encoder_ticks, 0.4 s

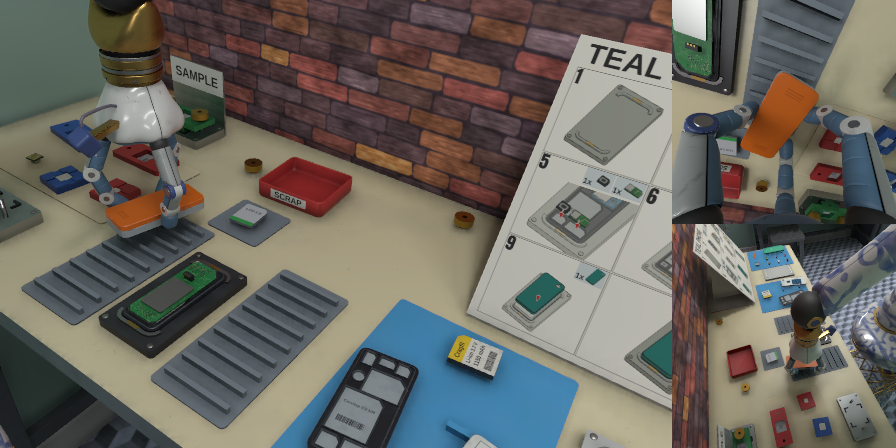R joints -42 26 -34 107 17 54 -78, 479 107 44, -1 -1 -100, 21 98 -1, 51, tips 0 -40 147, 25 18 145, -25 18 145. Torso joints 415. Base. Camera 127 -359 407, 71 42 -57, 55 -83 7
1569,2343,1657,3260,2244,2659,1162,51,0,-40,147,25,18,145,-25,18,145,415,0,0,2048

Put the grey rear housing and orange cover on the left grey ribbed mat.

1573,2371,1670,3257,2263,2632,1173,36,0,-31,145,24,12,144,-24,12,144,415,0,0,2048
